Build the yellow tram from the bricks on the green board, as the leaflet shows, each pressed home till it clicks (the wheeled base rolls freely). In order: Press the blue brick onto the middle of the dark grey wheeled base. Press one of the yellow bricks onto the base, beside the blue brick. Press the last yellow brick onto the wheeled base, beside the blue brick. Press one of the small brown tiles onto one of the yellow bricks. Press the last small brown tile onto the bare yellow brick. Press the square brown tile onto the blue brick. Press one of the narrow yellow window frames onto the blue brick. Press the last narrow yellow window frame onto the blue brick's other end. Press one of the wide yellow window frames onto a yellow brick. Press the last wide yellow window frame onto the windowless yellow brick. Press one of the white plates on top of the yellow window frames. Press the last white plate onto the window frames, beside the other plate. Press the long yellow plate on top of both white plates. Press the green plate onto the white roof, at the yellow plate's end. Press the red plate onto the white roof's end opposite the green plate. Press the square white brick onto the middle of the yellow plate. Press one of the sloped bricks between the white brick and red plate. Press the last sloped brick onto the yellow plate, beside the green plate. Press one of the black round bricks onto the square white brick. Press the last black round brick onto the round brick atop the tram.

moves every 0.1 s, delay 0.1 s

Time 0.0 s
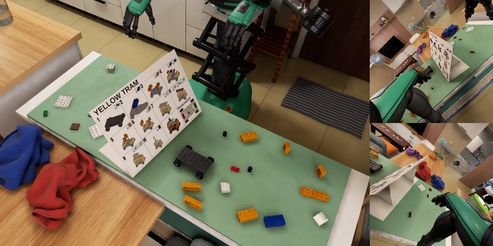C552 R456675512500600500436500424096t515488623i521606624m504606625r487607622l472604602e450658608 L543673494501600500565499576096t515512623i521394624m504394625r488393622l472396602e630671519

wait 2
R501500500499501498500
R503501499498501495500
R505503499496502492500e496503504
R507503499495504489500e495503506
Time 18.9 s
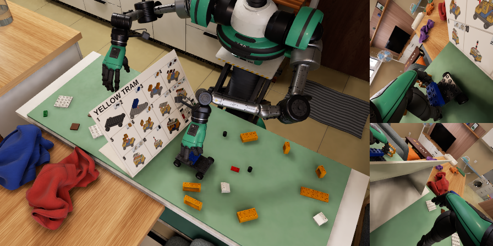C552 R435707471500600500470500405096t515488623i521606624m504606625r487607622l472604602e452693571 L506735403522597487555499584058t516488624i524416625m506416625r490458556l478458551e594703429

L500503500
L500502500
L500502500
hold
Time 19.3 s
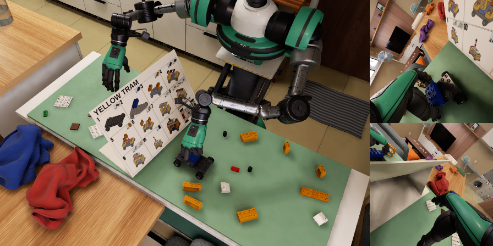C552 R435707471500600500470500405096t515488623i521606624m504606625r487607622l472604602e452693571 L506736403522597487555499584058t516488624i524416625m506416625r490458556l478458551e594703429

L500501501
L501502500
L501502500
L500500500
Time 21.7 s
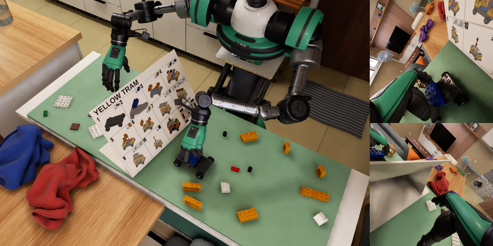C552 R435707471500600500470500405096t515488623i521606624m504606625r487607622l472604602e452693571 L506737402522597487555499584058t516489625i524416625m506416625r490458556l478458551e594704429

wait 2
L500499500t501472495i499513499m499514498r500499500
Lt500490499i500505500m500505499r500499500
Lt500501500i500499500m500499500r500501500
Lt500501500i500499500m500499500r500501500
Lt500501500i500498500m500498500
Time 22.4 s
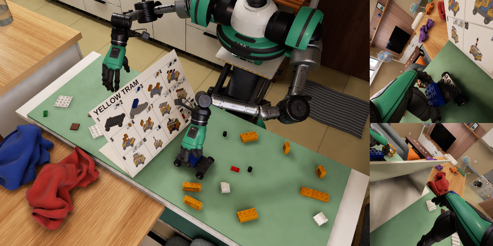C552 R435707471500600500470500405096t515488623i521606624m504606625r487607622l472604602e452693571 L506737402522597487555499584062t515491624i524414625m506414625r490458556l478458551e594704429

Lt500502500i500498500m500498500
Lt500506500i500495500m500495500r500500501l500501501
Li500496500m500496500r500502503
L501499500t500503500i500499500m500499500r500501506l500501504
L501494500t500499500i500502500m500502500
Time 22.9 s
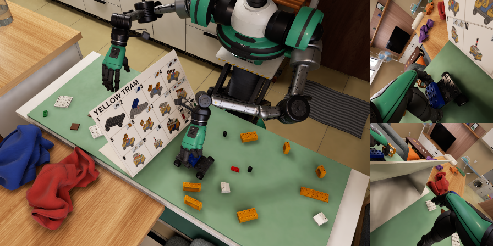C552 R435707471500600500470500405096t515488623i521606624m504606625r487607622l472604602e452693571 L506736402522597487555499584072t515496625i524410625m506410625r490460559l478460552e594704429

L500490500r500500503l501501506
L500487500r500500502
L500488501t500498500i500503500m500503500r500500504l501501504
L500492500501500502500t500493500i500508500m500508500
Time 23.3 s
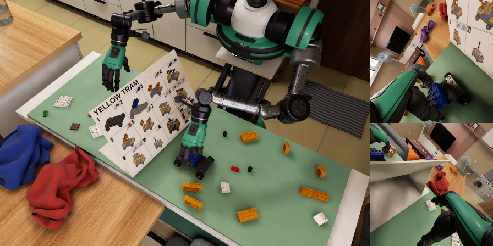C552 R435707471500600500470500405096t515488623i521606624m504606625r487607622l472604602e452693571 L506732402522597487555499584067t515495625i524412625m506412625r490460564l479461558e593702429

L501497499503499504500t500489500i500512500m500512500
L502499499503499505500t500489500i500512500m500512500r500500501
L502500500503500505500t500490500i500510500m500507500
L501500500503500504500t500492500i500505500m500505500
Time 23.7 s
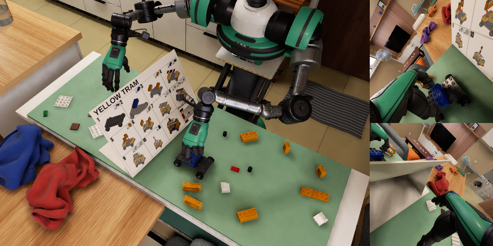C552 R435707471500600500470500405096t515488623i521606624m504606625r487607622l472604602e452693571 L506731402515598491554499584042t516483625i524426625m506425625r490460566l479461559e596703429

L501500500503500504500t499497500i500503500m500504500
L501499499502500505500t500497500m500503500
L502499499502500505500t500494499i499505499m500504499r500500499
L502500499503500505500t500498500i500501500m500501500r500501500
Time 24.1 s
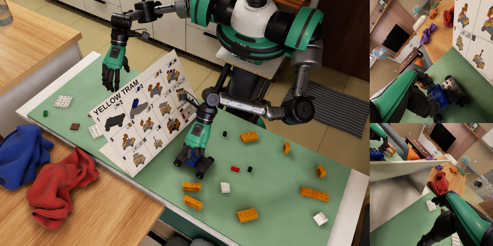C552 R435707471500600500470500405096t515488623i521606624m504606625r487607622l472604602e452693571 L506731402509599495554500584033t515478624i524430625m506430625r490460566l479461559e598705429

L501500500503500505500r500501500
L501499500503500505500m500499500r500500501
L501500500503500504500i500499500m500499500
L501502500
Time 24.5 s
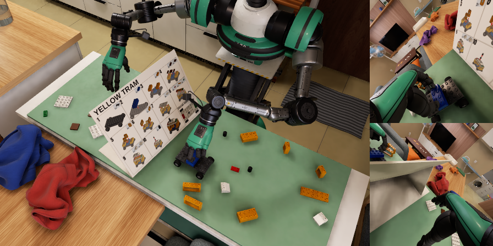C552 R435707471500600500470500405096t515488623i521606624m504606625r487607622l472604602e452693571 L506731402502600500554499584032t515477625i524430625m506430625r490460566l479461559e601706429

L500504500500500501500
L500506500499500501500
L500507501498500501500
L501509501498500501500
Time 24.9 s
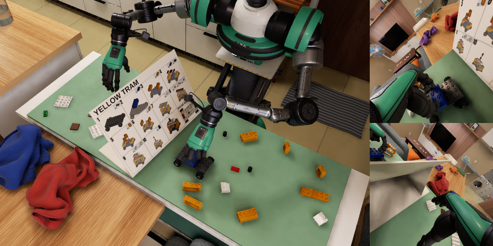C552 R435706471500600500470500405096t515488623i521606624m504606625r487607622l472604602e452693571 L506732402500600498554501584033t515477625i524430625m506429625r490460567l479461559e602707430

L501513500498500502500
L501516500497500501500
L501517499
L501518497504500497500i500499500
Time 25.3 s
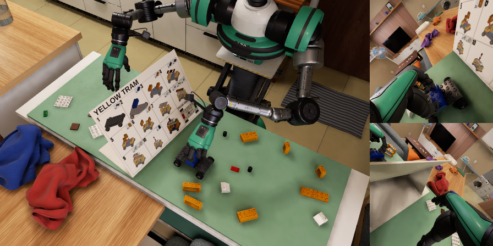C552 R435706472500600500470500405096t515488623i521606624m504606625r487607622l472604602e452693571 L506733402497600495554506584032t513477624i523430625m506430625r490460567l479461559e604708430

L500518496508500495500
L500517497507500495500t503500501i501499501
Lt503500500m500499501
L503513500500500499500t504499500e505501500
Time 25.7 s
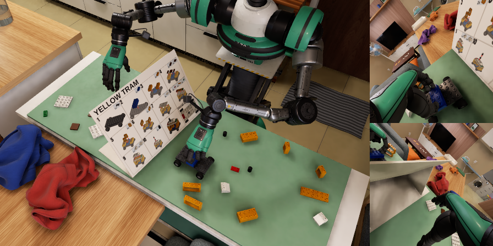C552 R435707472500600500470500405096t515488623i521606624m504606625r487607622l472604602e452693571 L505733402501600502555498584032t514478625i524431625m506431624r490460567l479461559e601707430

L503511501498500500500i500497502
L502508501498500500500t503499500i500496501m500497501
L502505500499499500500m500498501
hold
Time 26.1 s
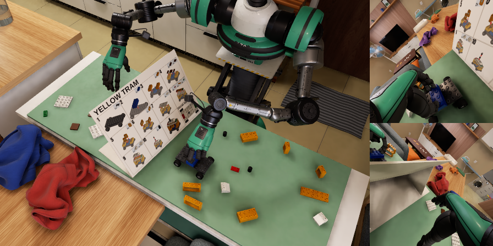C552 R435707471500600500470500405096t515488623i521606624m504606625r487607622l472604602e452693571 L506733402499600498554502584033t515476624i524429626m506428626r490460567l479461559e603707429

hold
Li500501500
Li500502500
Lt502501501
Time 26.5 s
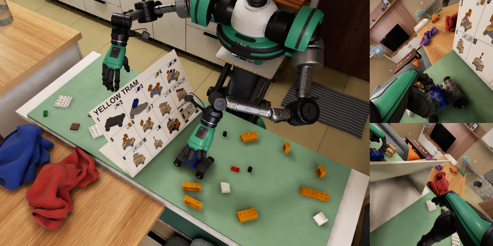C552 R435706471500600500470500405096t515488623i521606624m504606625r487607622l472604602e452693571 L506733402499600498554502584033t515476624i524428626m506428626r490460567l479461559e603707429

L500504500t502504500i500499499m500497500
L501502500t502504501
L501498500499500500500t502505501m500497500
L501493500t500504500i500499500
